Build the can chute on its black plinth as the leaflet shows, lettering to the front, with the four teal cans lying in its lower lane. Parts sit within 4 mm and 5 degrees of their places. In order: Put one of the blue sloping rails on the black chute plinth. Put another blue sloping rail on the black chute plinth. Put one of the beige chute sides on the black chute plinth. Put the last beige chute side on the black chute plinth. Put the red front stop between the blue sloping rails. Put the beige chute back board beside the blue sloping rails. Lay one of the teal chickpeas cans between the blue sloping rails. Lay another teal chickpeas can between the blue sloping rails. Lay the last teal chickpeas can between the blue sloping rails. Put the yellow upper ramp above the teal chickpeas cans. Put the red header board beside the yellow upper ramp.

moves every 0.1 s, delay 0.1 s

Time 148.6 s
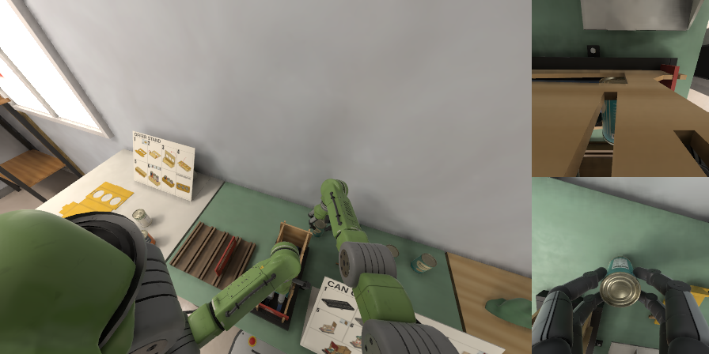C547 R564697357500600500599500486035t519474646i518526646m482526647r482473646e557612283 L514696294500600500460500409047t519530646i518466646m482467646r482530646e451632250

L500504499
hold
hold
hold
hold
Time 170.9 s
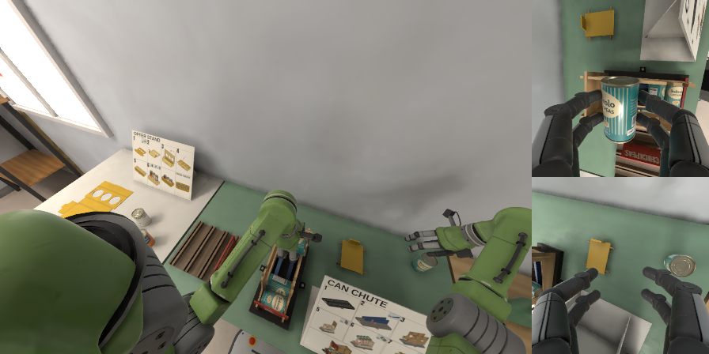C547 R640664315478595520597524491062t519461647i518539646m482539646r482461646e594611254 L522650313523596514465521409047t519530646i518468646m482469646r482531646e458622255

R549524500496503484500 L496510498
R546526501497502485500 L498505499
R540529501498502486500
R525529500498502490500
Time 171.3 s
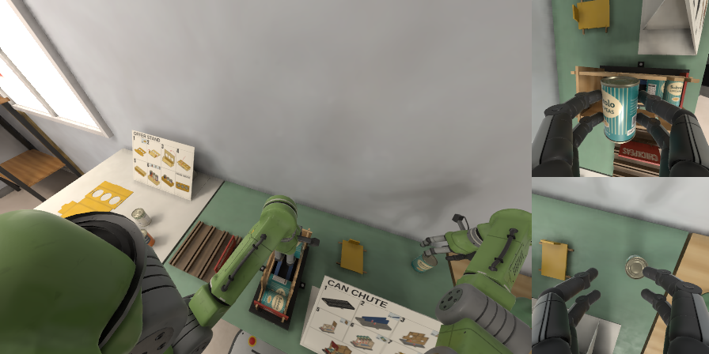C547 R660675315496599515599506487062t519461647i518539646m482539646r482461646e601611258 L521653313520597514465520409047t519530646i518468646m482469646r482531646e457623255

R511526499499501494500
R502521500
R499514500
R498506500501500498500
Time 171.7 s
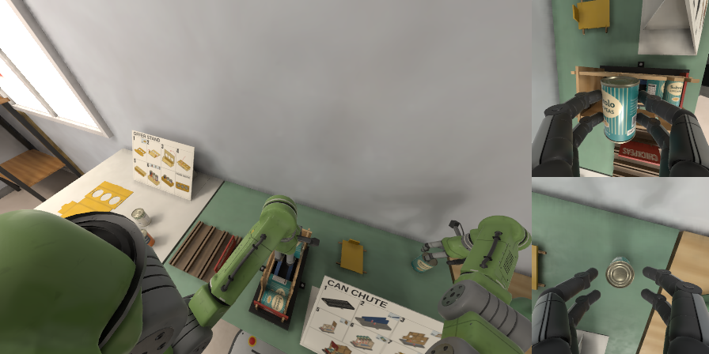C547 R663684315501599513599501486062t519461647i518539646m482539646r482461646e602611259 L521653313520597514465520409047t519530646i518468646m482469646r482531646e457623255

hold
hold
R499499500
hold
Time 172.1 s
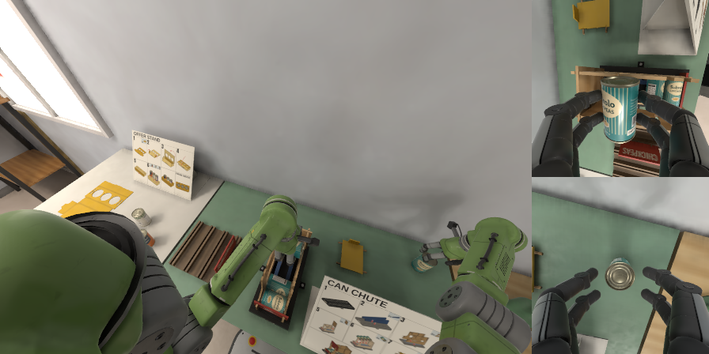C547 R663685315502599514599500486062t519461647i518539646m482539646r482461646e602612259 L521653313520597514465520409047t519530646i518468646m482469646r482531646e457623255

hold
hold
L498499499
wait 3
R499504500 L497502500500502500500
R499511501 L496505500500503500500
R498519502 L496506500
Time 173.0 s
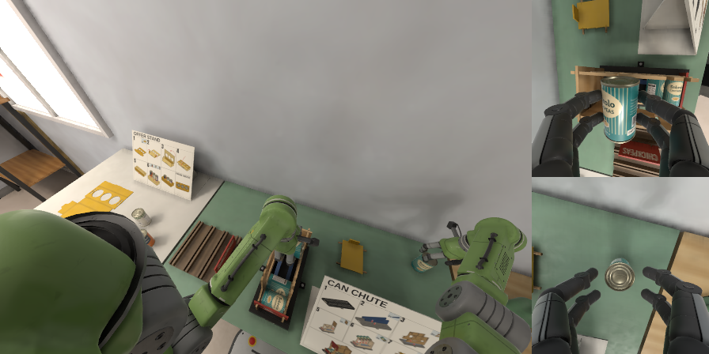C547 R664686315502599514599500486062t519461647i518539646m482539646r482461646e602612259 L521654313521597513463520409047t519530646i518468646m482469646r482531646e457623254

R498523501t500503500i500497500m500497500r500503500 L497505500
R499519500t500505500i500495500m500495500r500505500 L496504501
R499512499t500505500 L495503501
Rt500505500i500495500m500495500r500505500 L494502501
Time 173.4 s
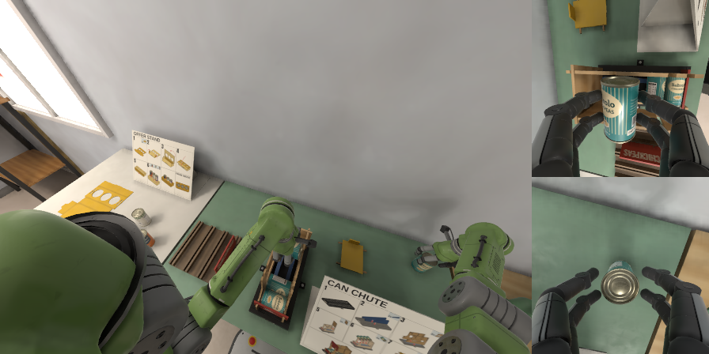C547 R664695315502599514599500486056t519465647i518536647m482536646r482464646e604611261 L520656313521597513463520410047t519530646i518468646m482469646r482531646e456624254

Rt500505500i500495500m500495500r500505500 L495502500501500500500
Rt500505500i500495500m500495500r500505500 L498503499501500502500
Rt500505500i500495500m500495500r500505500 L500505498502500503500
Rt500505500i500495500m500495500r500505500 L502506499502500505500
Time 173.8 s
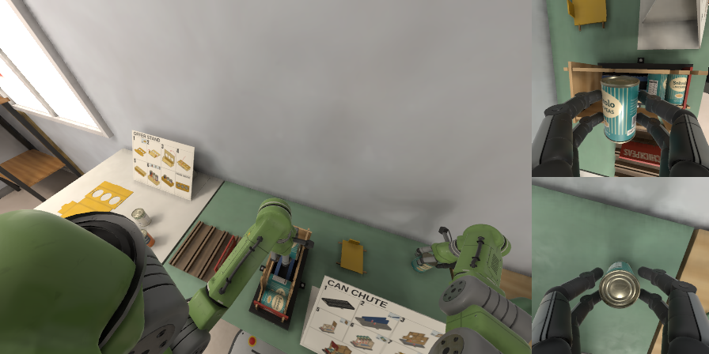C547 R664696315502599514599500486045t519470647i518531647m482531647r482469647e604611261 L519658314519597514462520410047t519530646i518468646m482469646r482531646e456625254

Rt500505500i500495500m500495500r500505500 L503507498503500506500
Rt500501500i500495500m500499500r500499500 L503509498503500507500
Rt500502500i500498500m500498500r500502500 L502512497502500506500
Rt500509497i500489497m500488497r500512497 L502515498499500504500
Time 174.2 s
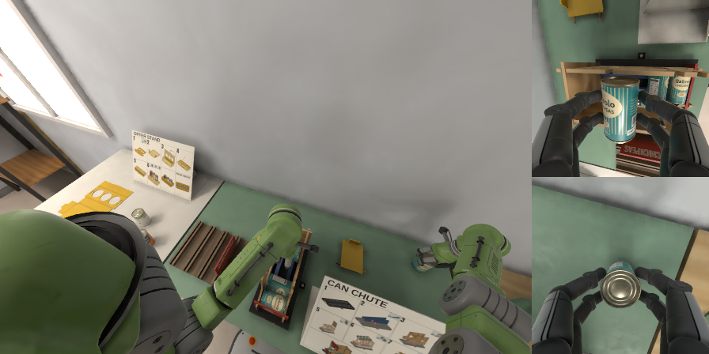C547 R664696315502599514599500486039t519473647i518528647m482529647r482471647e604611261 L520662313510598518460520410047t519530646i518468646m482469646r482531646e458626255

Rt500516495i500480493m500479493r500523493 L501519499496500503500
Rt500515495i500481494m500480494r500520494 L500526501493500503500
L500533501491500503500
Ri500481494m500480494r500519494 L500536501491500503500
